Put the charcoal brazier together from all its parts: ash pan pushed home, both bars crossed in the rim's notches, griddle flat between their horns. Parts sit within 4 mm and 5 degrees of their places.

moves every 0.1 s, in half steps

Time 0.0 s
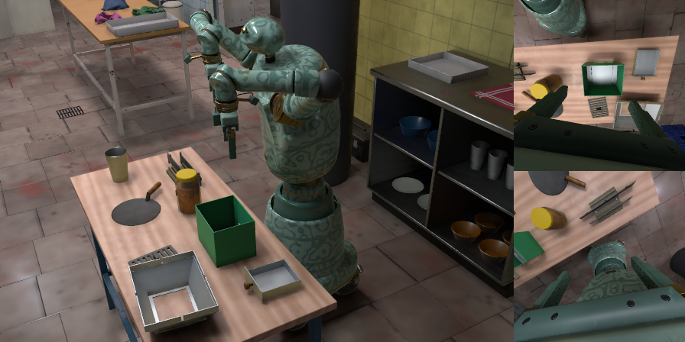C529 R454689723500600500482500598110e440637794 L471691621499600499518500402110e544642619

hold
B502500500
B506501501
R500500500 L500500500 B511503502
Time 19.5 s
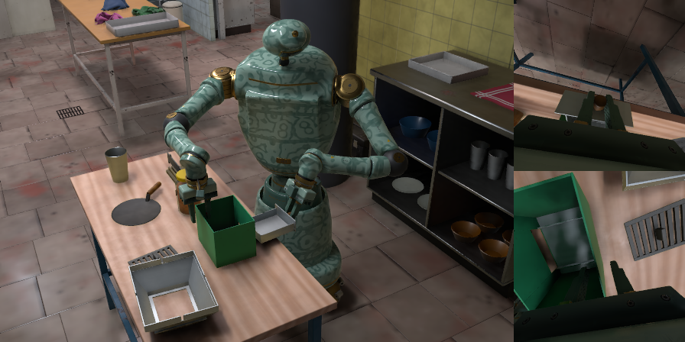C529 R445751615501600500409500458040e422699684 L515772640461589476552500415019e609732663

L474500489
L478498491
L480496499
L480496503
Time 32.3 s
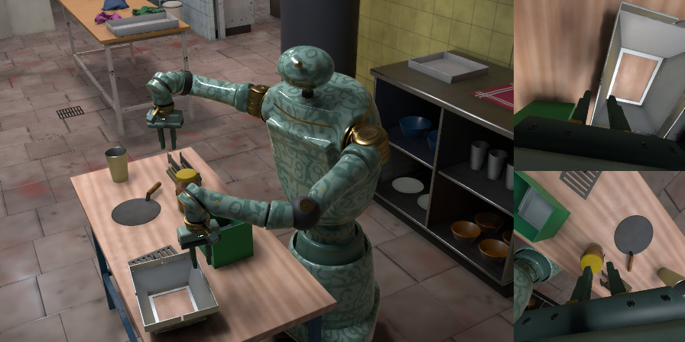C529 R418709662500600499401500512026e426677731 L450750557500600500406500466030e522707555

hold
hold
hold
L502512501
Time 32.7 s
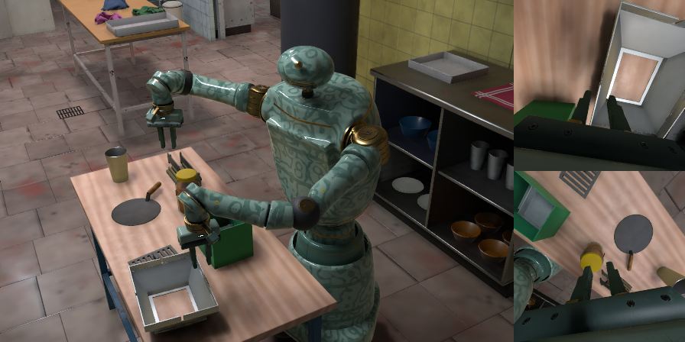C529 R418709662500600499401500512026e426677731 L450750557499600500406500466030e522707555

L502526501
L500538500
L500540500
L502534501
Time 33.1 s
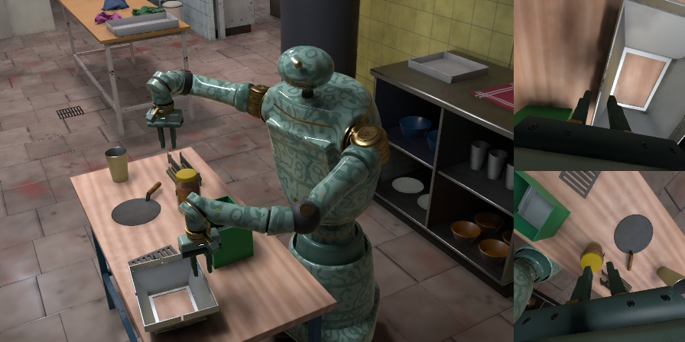C529 R418709662500600499401500512026e426677731 L450759557500600500406500466030e522711556

L502524501
L500512500
hold
hold
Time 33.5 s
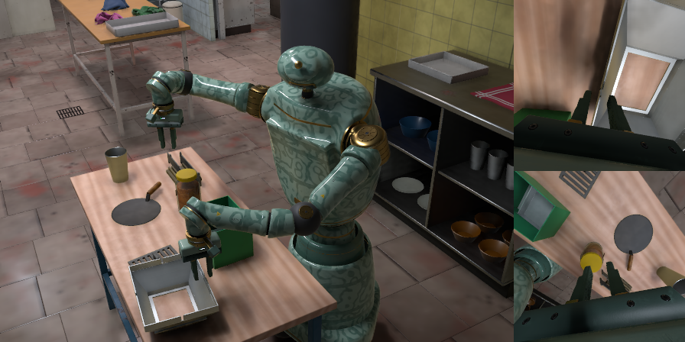C529 R418709662500600499401500512026e426677731 L450761557500600500406500466030e523713557

L502498501498500499470
hold
L499500502500500500500
L500500500
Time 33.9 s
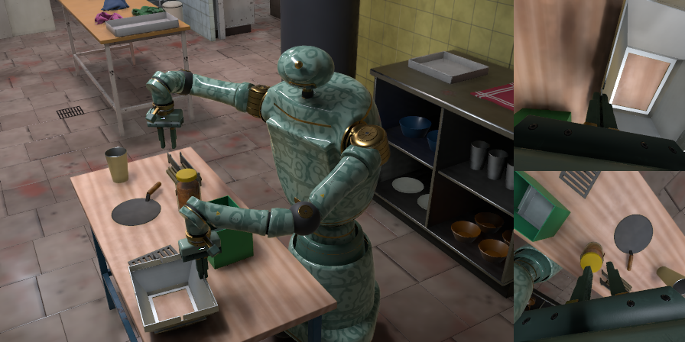C529 R418709662500600499401500512026e426677731 L450761557500600499406500465002e522712557

L502498501
L502492501
L502482501
L500470500
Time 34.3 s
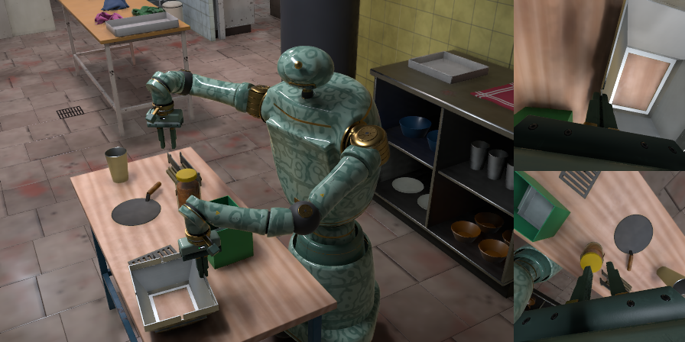C529 R417709662500600499401500512026e426677731 L450759557501600500406501466002e522712557

L500464500
L500466500
L500476500
L499486502
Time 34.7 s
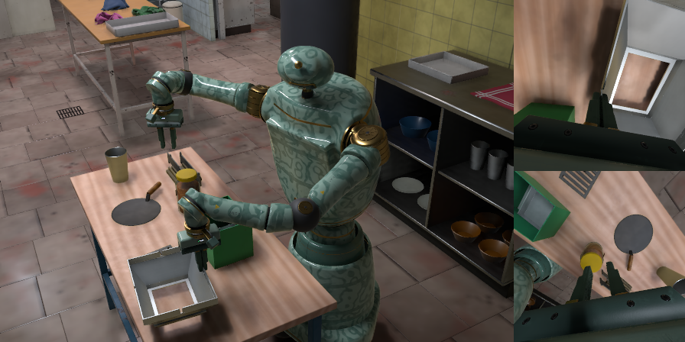C529 R418709662500600499401500512026e426677731 L450754557501600500406501466002e522709556

hold
L500496500498500504500
hold
hold
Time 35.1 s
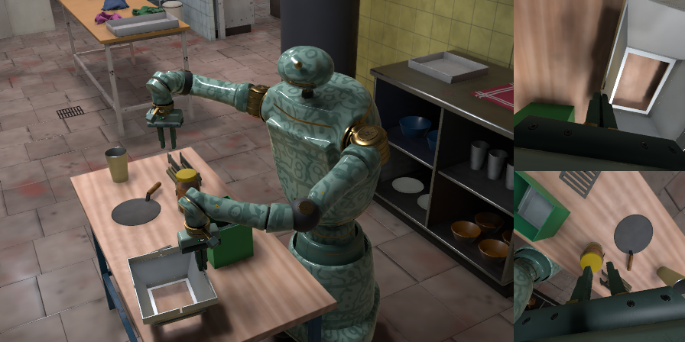C529 R418709662500600499401500512026e426677731 L450754557500600500406500466002e522709555

L499484502498500504500
L500468504e499492497
L505446512
L510430521
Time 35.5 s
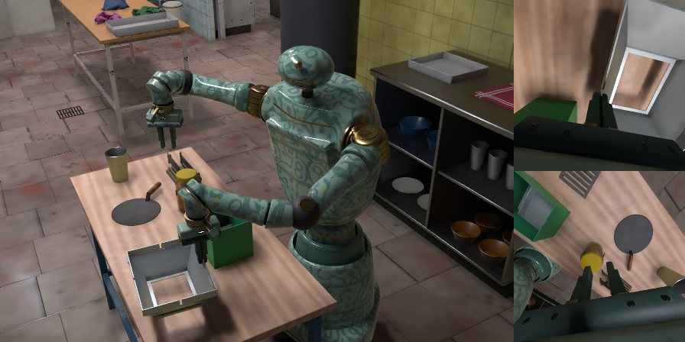C529 R417709662500600499401500512026e426677731 L451746558500600500406500465002e522706555

L515416532499498502500
L520410544
L525410557498498504500
L529416566498496504500
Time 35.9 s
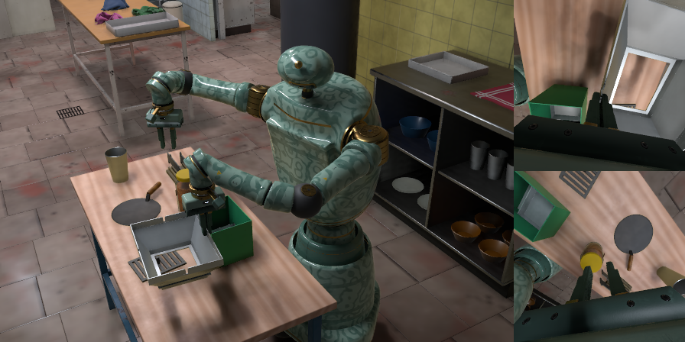C529 R417709662500600499401500512026e426677731 L454730567499600500407499464002e523694551

L533428577499496502500
L537442586500496500500
L541458592499496502500e496460504
L541472597499496502500
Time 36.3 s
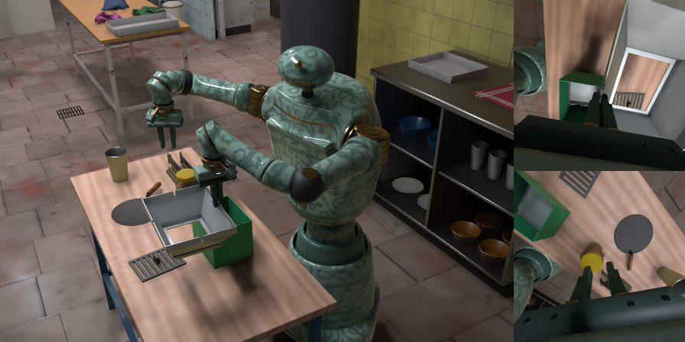C529 R417709662500600499401500512026e426677731 L462718584499600499408499460002e523683550

L542484599501496503500
L543492600501496503500
L543498600499496502500
L542502599499496502500e473482531
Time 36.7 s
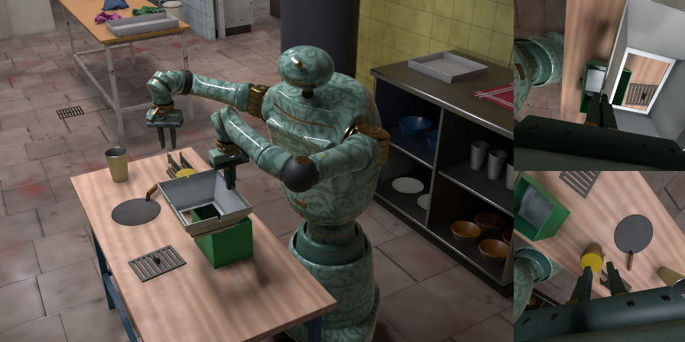C529 R418709662500600499401500512026e426677731 L472716608499600499410499456002e519676554

L540508594499496502500e469496536
L535512585499496502500e471496535
L528514568e476496530
L522516554501498503500e481502524
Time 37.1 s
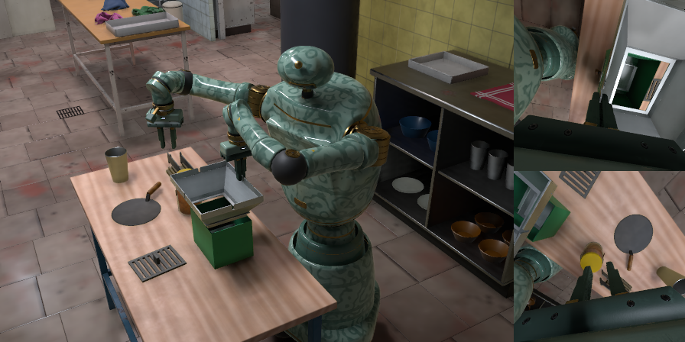C529 R418709662500600499401500512026e426677731 L478720625499600499411499454002e513675562

L514516534e487508516
L507514517e494508508
L504506506e498502504
L502500501e499498502
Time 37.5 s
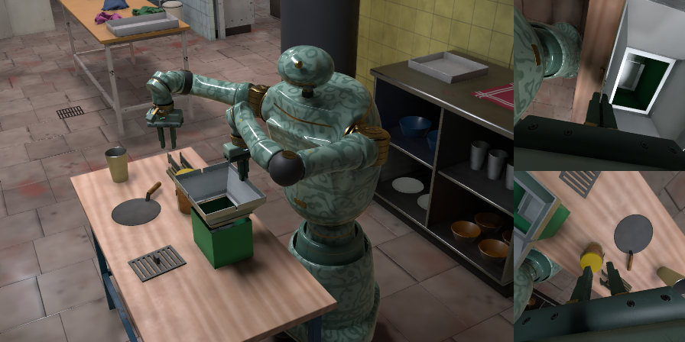C529 R418709662500600499401500512026e426677731 L480722628499600500412499453002e511677564

Le499496502
hold
L500498500
L500504500497500501500
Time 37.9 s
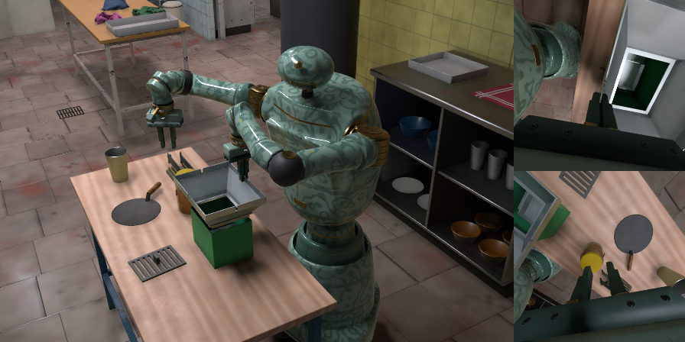C529 R418709662500600499401500512026e426677731 L480723628499600500412499453002e511677564

L502514501
L500522500
L500524500
L502520501
